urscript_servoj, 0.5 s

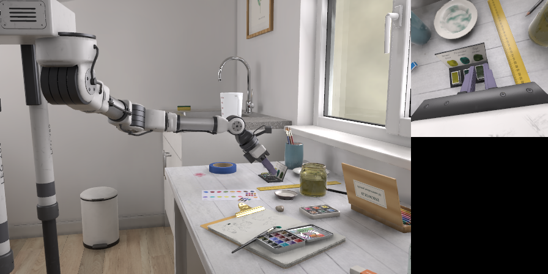R joints -78 71 88 72 109 46 -1, 841 407 42, 64 7 -77, 11 -99 0, 18. Torso joints 638. Base. Camera 482 -921 367, 9 99 -15, 100 -9 -1
servoj([-1.3620, 1.2326, 1.5384, 1.2621, 1.9109, 0.8032, -0.0164])
rq_move(213)
set_torso([0.638])
set_base([0.000, 0.000, 0.0000])

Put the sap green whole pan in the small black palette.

servoj([-1.3614, 1.2194, 1.5453, 1.2518, 1.9163, 0.7898, -0.0084])
rq_move(226)
